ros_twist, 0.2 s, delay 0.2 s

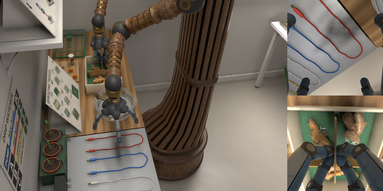R 485 -221 906, 0 -1 -100, -68 74 -1, 2, tips 0 -11 177, 11 1 178, 1 11 177, -10 -1 177. L 479 421 944, 0 0 -100, 0 -100 0, 195, tips 0 110 179, 110 0 179, 0 -110 179, -110 0 179. Base. Camera 586 1460 2138, -17 -71 -69, -98 21 2

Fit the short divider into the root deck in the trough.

right_twist: {linear: {x: -0.009, y: 0.007, z: -0.003}, angular: {x: 0.00, y: 0.00, z: 0.00}}
right_gripper: {position: 0.000}
right_thumb: {thumb_x: 0.000, thumb_y: 0.000, thumb_z: 0.000}
right_index: {index_x: 0.000, index_y: 0.000, index_z: 0.000}
right_middle: {middle_x: 0.000, middle_y: 0.000, middle_z: 0.000}
right_ring: {ring_x: -0.005, ring_y: 0.005, ring_z: 0.000}
left_twist: {linear: {x: 0.000, y: 0.000, z: 0.000}, angular: {x: 0.00, y: 0.00, z: 0.00}}
left_gripper: {position: 0.195}
left_thumb: {thumb_x: 0.000, thumb_y: 0.000, thumb_z: 0.000}
left_index: {index_x: 0.000, index_y: 0.000, index_z: 0.000}
left_middle: {middle_x: 0.000, middle_y: 0.000, middle_z: 0.000}
left_ring: {ring_x: 0.000, ring_y: 0.000, ring_z: 0.000}
cmd_vel: {linear: {x: 0.000, y: 0.000}, angular: {z: 0.00}}
